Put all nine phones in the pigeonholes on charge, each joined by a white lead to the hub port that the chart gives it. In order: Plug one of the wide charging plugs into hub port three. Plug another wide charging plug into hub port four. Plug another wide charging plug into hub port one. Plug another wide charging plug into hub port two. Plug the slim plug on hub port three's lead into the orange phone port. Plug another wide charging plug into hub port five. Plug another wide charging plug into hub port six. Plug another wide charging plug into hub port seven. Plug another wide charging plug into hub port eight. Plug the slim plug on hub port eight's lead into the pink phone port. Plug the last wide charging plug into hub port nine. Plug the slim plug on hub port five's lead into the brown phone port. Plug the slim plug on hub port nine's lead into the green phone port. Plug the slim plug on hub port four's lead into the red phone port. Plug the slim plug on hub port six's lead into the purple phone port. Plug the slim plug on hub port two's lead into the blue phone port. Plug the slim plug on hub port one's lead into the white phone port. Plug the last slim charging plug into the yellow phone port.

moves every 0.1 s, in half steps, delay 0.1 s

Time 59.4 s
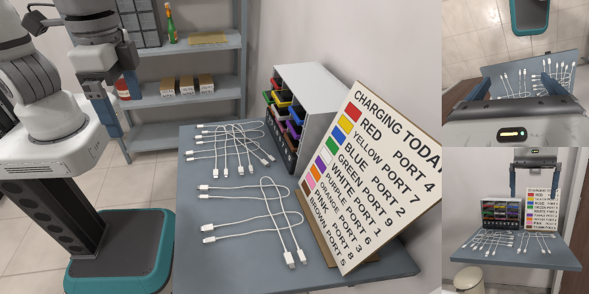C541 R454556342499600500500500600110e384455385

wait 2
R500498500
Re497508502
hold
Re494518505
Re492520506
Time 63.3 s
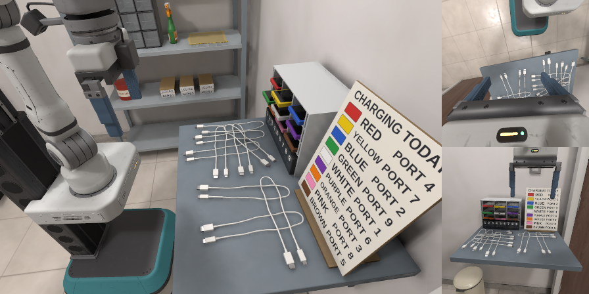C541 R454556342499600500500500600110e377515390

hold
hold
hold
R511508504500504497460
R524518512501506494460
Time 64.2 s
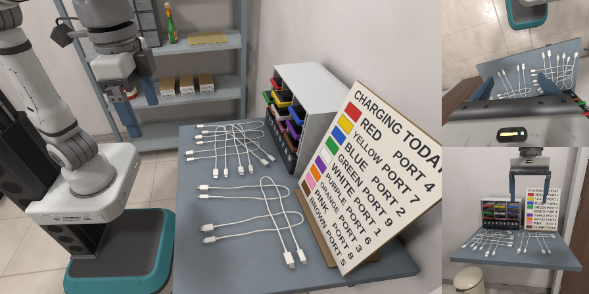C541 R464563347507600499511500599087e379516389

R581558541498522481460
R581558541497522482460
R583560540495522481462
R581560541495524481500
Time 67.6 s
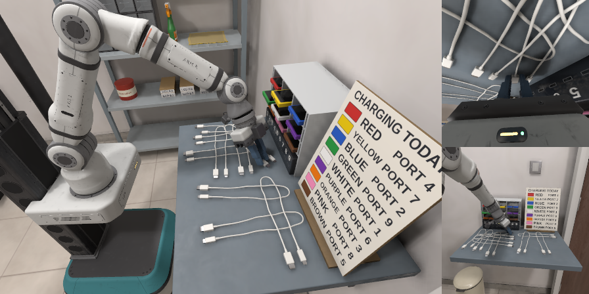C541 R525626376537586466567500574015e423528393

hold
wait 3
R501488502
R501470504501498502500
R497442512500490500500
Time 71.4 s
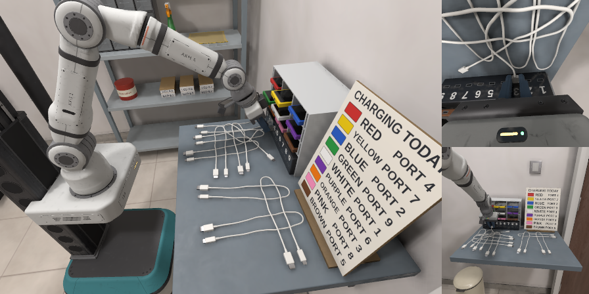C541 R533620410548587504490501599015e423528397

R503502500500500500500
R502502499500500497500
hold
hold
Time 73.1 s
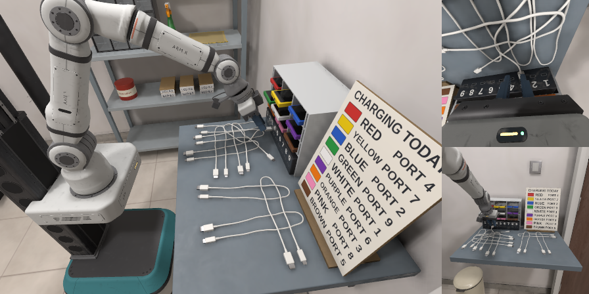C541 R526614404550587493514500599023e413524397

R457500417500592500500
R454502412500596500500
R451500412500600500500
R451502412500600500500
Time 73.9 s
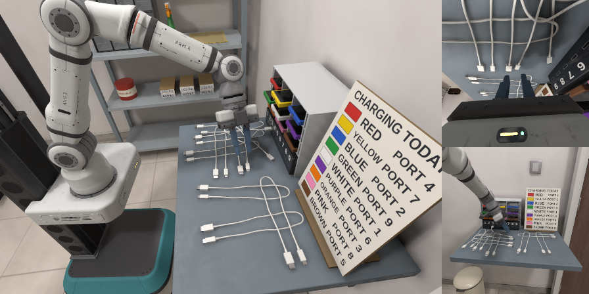C541 R508615371508587451599500516024e420527394

R495524496
hold
hold
hold
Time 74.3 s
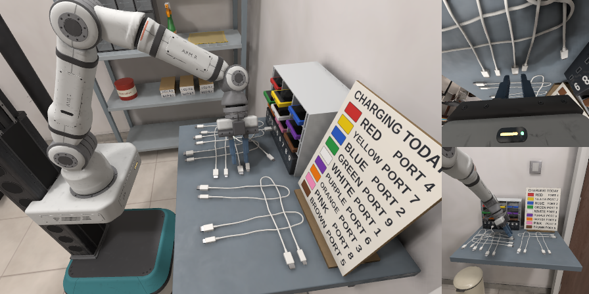C541 R507619370505586450600500510024e422527394

R492504493
R485510486
R481514485
R483516488
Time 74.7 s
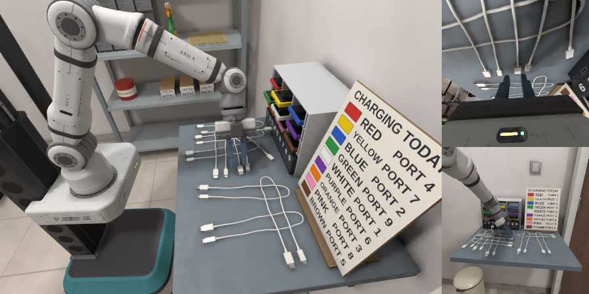C541 R504622368505587450600500510024e420527393

R490516493
R495514496
R500508500
R500504500
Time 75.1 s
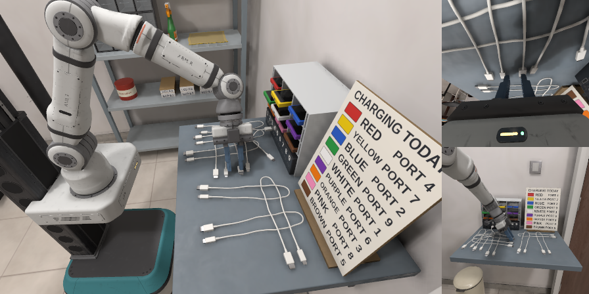C541 R503623367505586450600500510024e420527393

R494504499
R487504500
R482504499
R480502500
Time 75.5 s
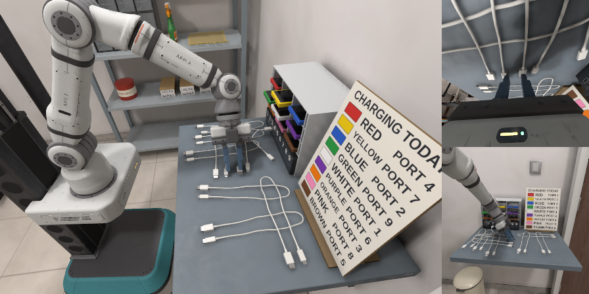C541 R502623367505586450600499510024e419526393

R487498500
R497490502
R512482509
R524480515
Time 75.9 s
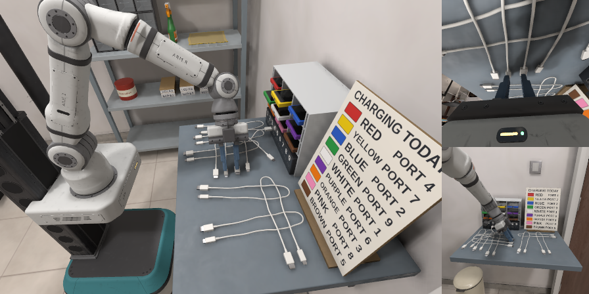C541 R501622367505586450600500510024e418525393

R524484515
R517490510
hold
R504498502
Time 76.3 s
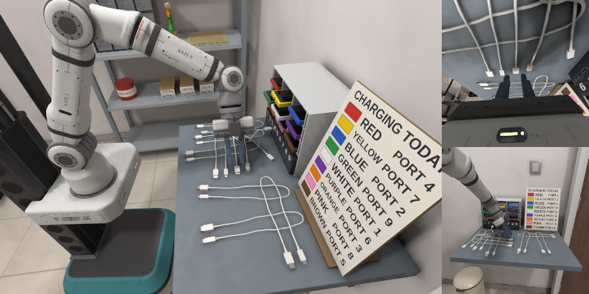C541 R505619370505587450600500510024e420526394

hold
hold
R500508500500510500500
R498514501502520499500
R500524500500518500500
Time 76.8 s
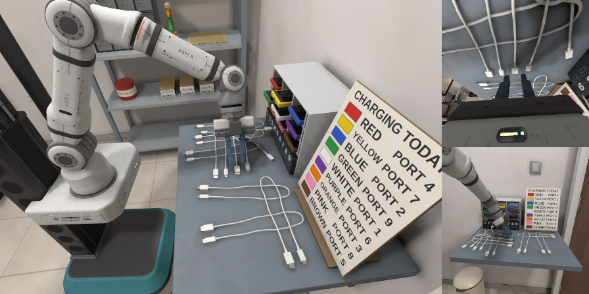C541 R505620370503587450600500505024e422527394

R500528500
R500526500500502500500
R500518500
R500508500
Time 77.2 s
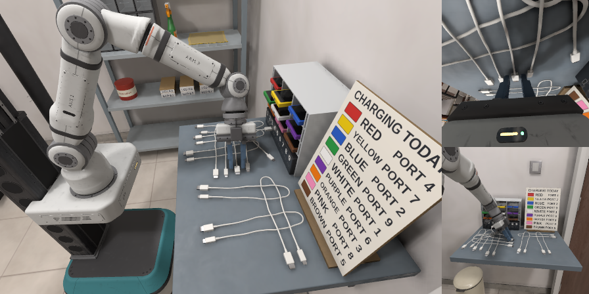C541 R505625370500587450600500499024e425529394

hold
R500504500500500500476
hold
hold
hold
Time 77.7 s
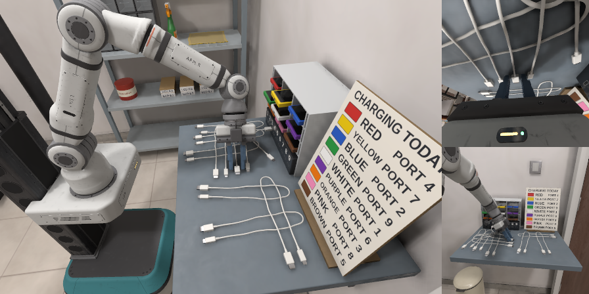C541 R504625370499586450600500499020e425529394

R503504500
hold
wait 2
R502490503
R502470506
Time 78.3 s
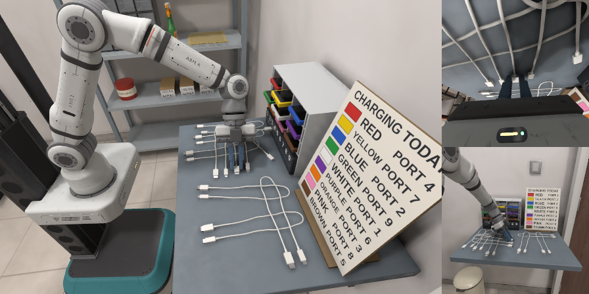C541 R505625370499587450600500499015e424529394

R500438510
R500412513500498500500
R504400515500488500500
R506406511500472500500
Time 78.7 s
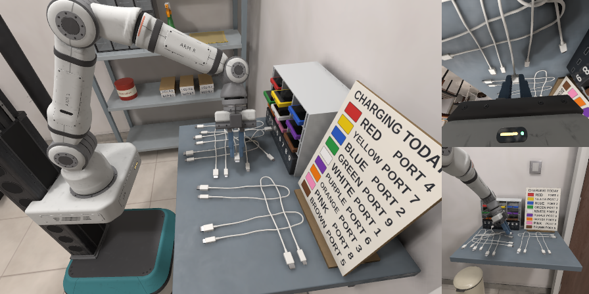C541 R505609373501587450600500503015e418526395

R511444502500444500500
R517488492500416500500
R522514489498402501500
R520516490499400498500
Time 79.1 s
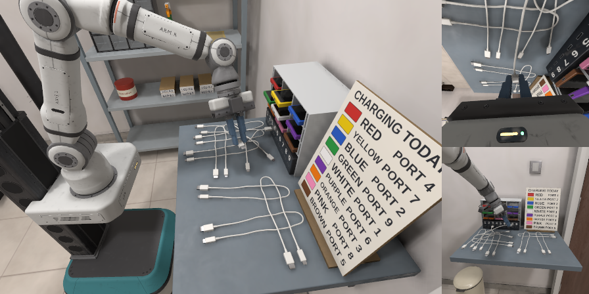C541 R508604372525587457586500552015e407521393

R522516503499404498500
R522518516500408500500
R528520547500418500500
R532522579499428498500
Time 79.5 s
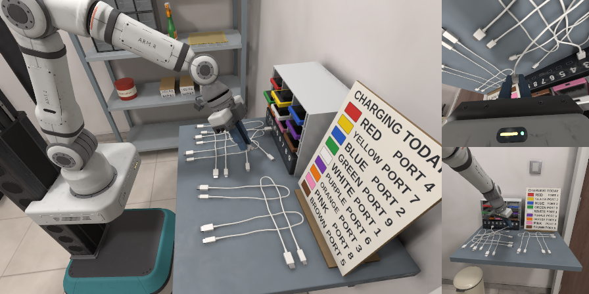C541 R513608376546587482538499592015e401519390

R536522603499436498500
R536522611498442501500
R541528597500454500500
R546542578500466500500
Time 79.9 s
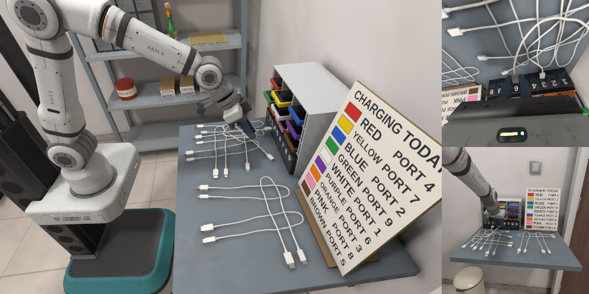C541 R520612396550587500499500600015e408521393

R543546547500478500500
R534538522
R519520505
R508508501
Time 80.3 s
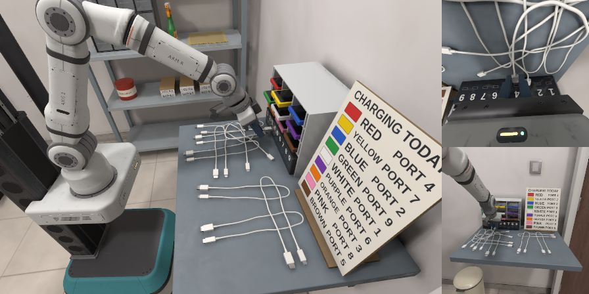C541 R528620403550587505489500599015e417525394

hold
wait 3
R503498500
R507498502
R511500502
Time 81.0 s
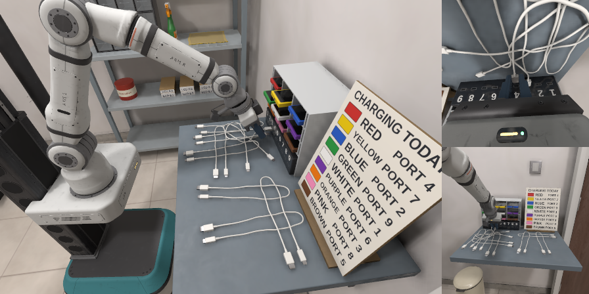C541 R528620403550587505489500599015e418525394

R513500500
R513500500
R511500502
R511500502
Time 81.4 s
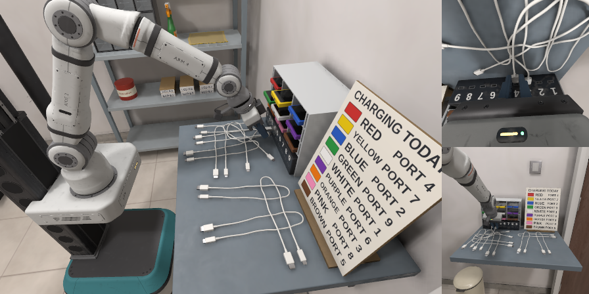C541 R531620403550587505489500599015e420527394

R511498502
R511498502
R511498502
R514498502
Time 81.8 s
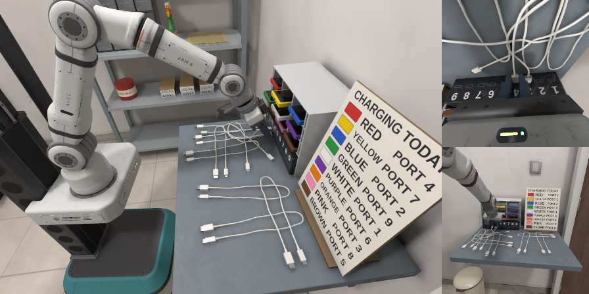C541 R533620403549587505489500599015e422527394

R517500502
R518500501
R520500503
R521500501
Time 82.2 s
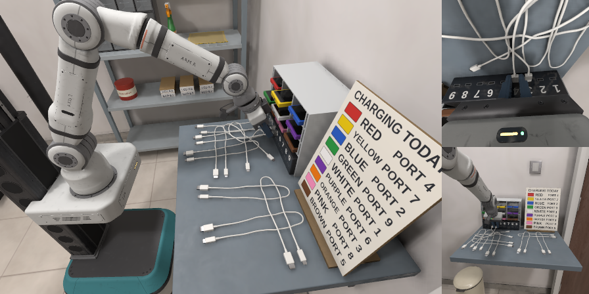C541 R534620403549587505489500599015e423528395

R522500503
R503502500500500500500
R503500500500500497500
hold
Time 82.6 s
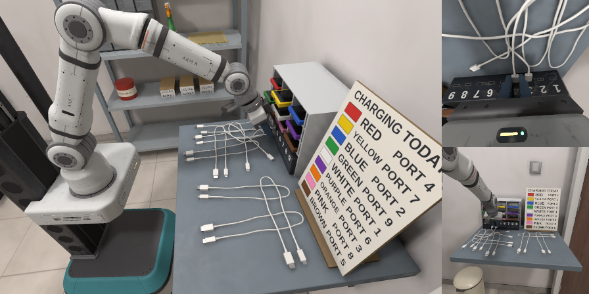C541 R534620403547588505490500599015e423528395

R503500500500500497500
hold
hold
R500500500500500500500
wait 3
R500500500500500500510
R500500500500500500506
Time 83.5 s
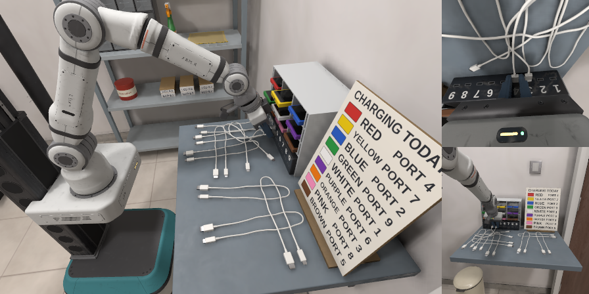C541 R534620403548587505490500599015e423528395

hold
hold
hold
R496490501500500497500
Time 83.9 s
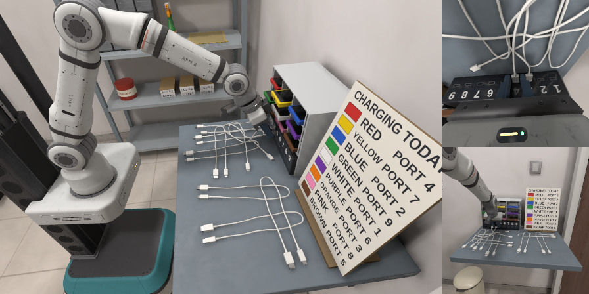C541 R534620403548587505490500599021e423528395

R489476498500498497500
R474466499500480497500
R460466497500456500500
R453474498500436500503
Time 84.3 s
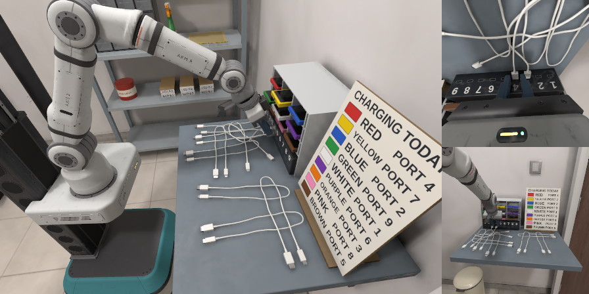C541 R531616403549587510481500598021e417525393

R454486499500424500500
R457498503500416500500
R457500503500408500500
R449500506498402501500
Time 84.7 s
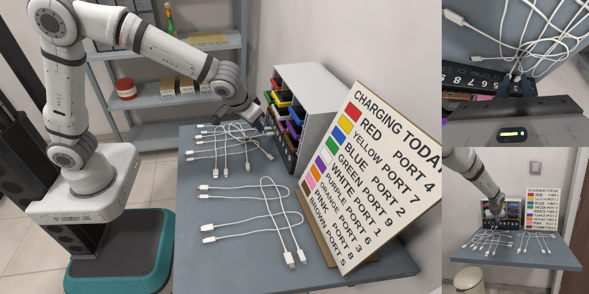C541 R522613404537586534433500574024e416525388

R443502511498398501500
R439502519500398500500
R435502527500398500500
R430500533500398500500
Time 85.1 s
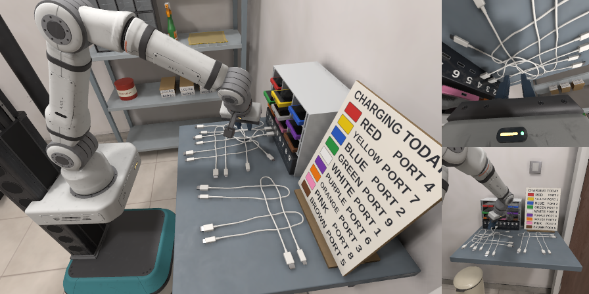C541 R510613406506586550401500513024e422528386

R426500541500398500500
R425500544500400500500
R425500544500400500500
R427500543500400500500
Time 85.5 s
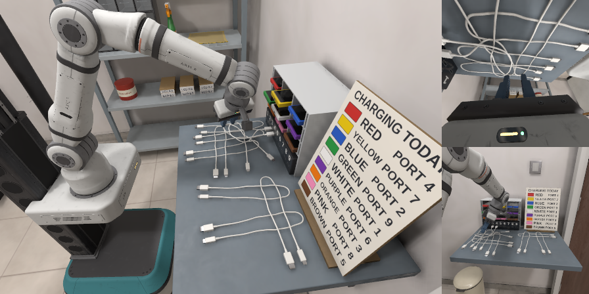C541 R495613414473586542416500445024e425529391

R427500543500400500500
R429502542499400498500
R433508538500406500500
R444518532498420501500
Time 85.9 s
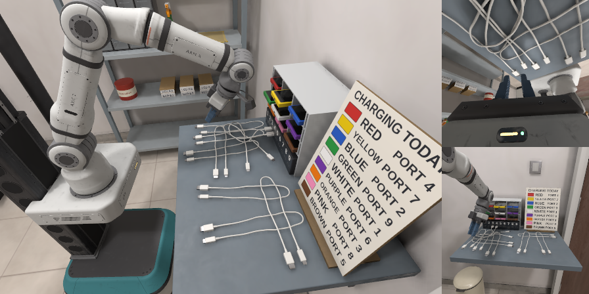C541 R480613422452587514472500404024e423529400

R467528520498450501500
R486530508500478500500
R497520500
R500508500
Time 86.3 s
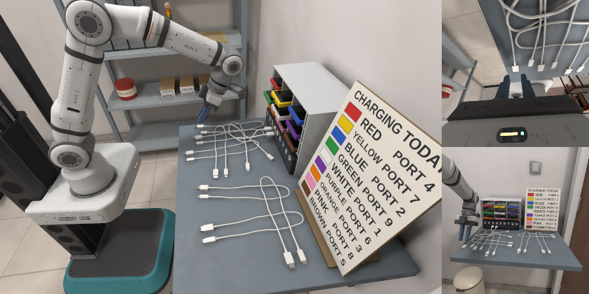C541 R474619426450586498503500400024e423529404

hold
hold
R499510498500506500500
R498520497500510500500
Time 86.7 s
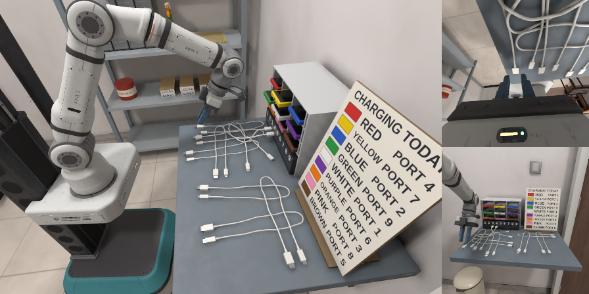C541 R474620426450587499502500400024e423529404

R499526498500510500500
R500524500
R500520500
R500516500
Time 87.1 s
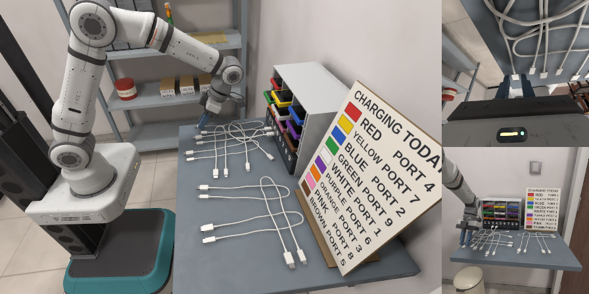C541 R474625425450586501497500400024e425530404

hold
hold
R500504500500500500476
hold
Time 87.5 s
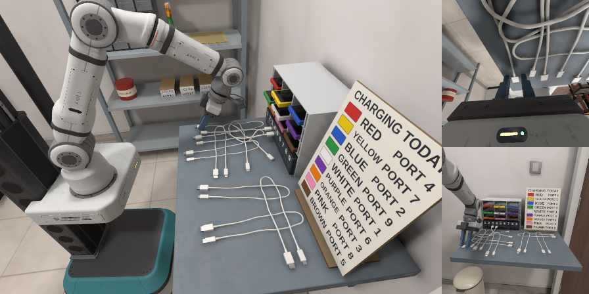C541 R474625425450587501497500400018e425530404

hold
hold
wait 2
R500488503
R500468503502502499500
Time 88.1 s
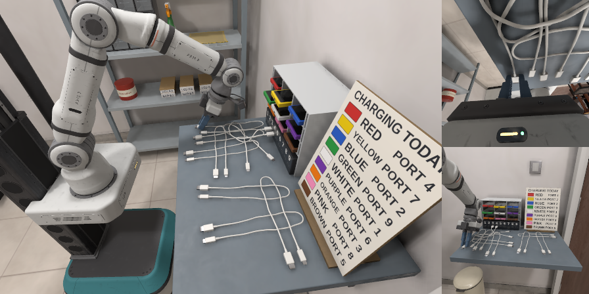C541 R474625425450587501497500400015e425530404

R507440502502518499500
R517428500500538500500
R534450502501566502500
R545480503501590502500
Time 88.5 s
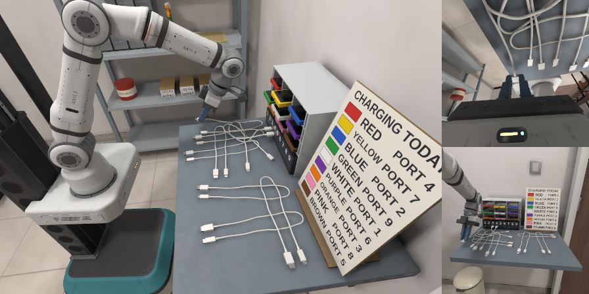C541 R477614426451587510480500402015e421528401

R552498503501604502500
R554500502500606500500
R556498500500606500500
R556498500500606500500
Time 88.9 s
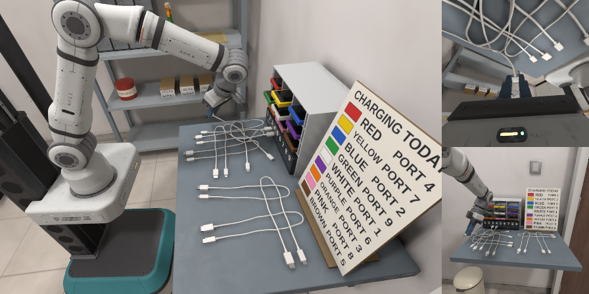C541 R487613426470586540420500440015e419526395

R557498499502606499500
R557498499500604497500
R558500496500604500500
R556498495500604500500
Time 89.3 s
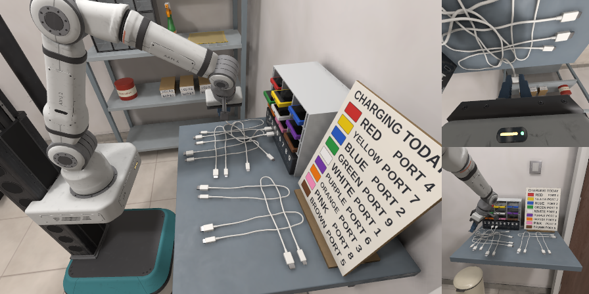C541 R499613426505586550400500510015e411523393

R555498493500604500500
R552498493500600500500
R548498494500590500500
R542500496502580499500
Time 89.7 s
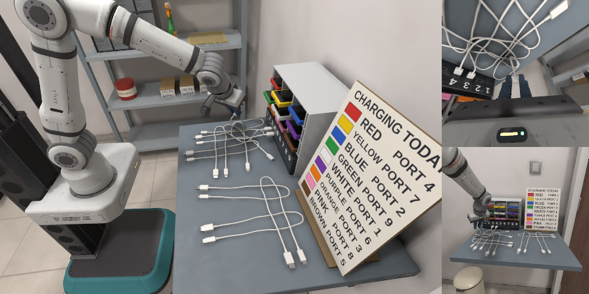C541 R510613425536587534431500572015e406521395

R538500497502572499500
R545512496502568499500
R555526496500566500500
R552536499500548500500
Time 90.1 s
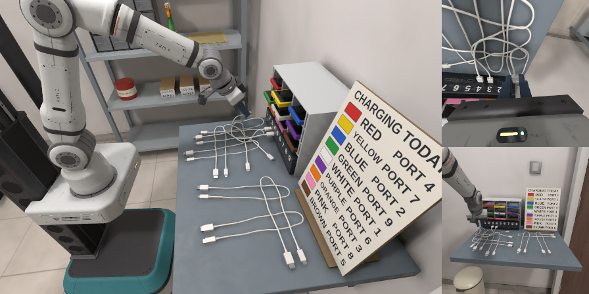C541 R519614424548587513474500597015e411523400

R538534501
R520522500
hold
hold
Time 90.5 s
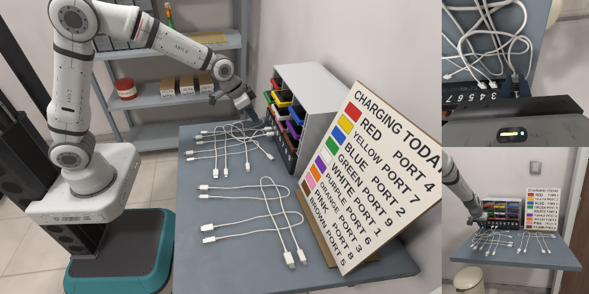C541 R526620424550587505490500599015e417526402

hold
hold
R504500499
R509500498
